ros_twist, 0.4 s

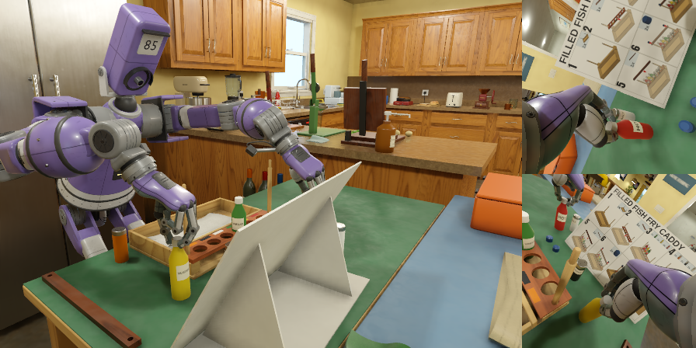R 674 -248 127, 0 0 -100, 91 42 0, 12, tips 16 30 124, 25 57 125, 7 58 125, -10 43 56. L 772 107 138, 14 39 -91, -94 34 0, 13, tips 15 -31 124, 24 -59 126, 6 -58 126, -10 -42 56. Base. Camera 1182 -631 424, -60 76 -26, 78 62 1

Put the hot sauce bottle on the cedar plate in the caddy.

right_twist: {linear: {x: 0.000, y: 0.000, z: 0.000}, angular: {x: 0.00, y: 0.00, z: 0.00}}
right_gripper: {position: 0.001}
right_thumb: {thumb_x: 0.000, thumb_y: 0.000, thumb_z: 0.000}
right_index: {index_x: 0.000, index_y: 0.000, index_z: 0.000}
right_middle: {middle_x: 0.000, middle_y: 0.000, middle_z: 0.000}
right_ring: {ring_x: 0.000, ring_y: 0.000, ring_z: 0.000}
left_twist: {linear: {x: -0.018, y: -0.007, z: 0.083}, angular: {x: -0.02, y: 0.00, z: 0.02}}
left_gripper: {position: 0.000}
left_thumb: {thumb_x: 0.000, thumb_y: 0.000, thumb_z: 0.000}
left_index: {index_x: 0.000, index_y: 0.000, index_z: 0.000}
left_middle: {middle_x: 0.000, middle_y: 0.000, middle_z: 0.000}
left_ring: {ring_x: 0.000, ring_y: 0.000, ring_z: 0.000}
cmd_vel: {linear: {x: 0.000, y: 0.000}, angular: {z: 0.000}}
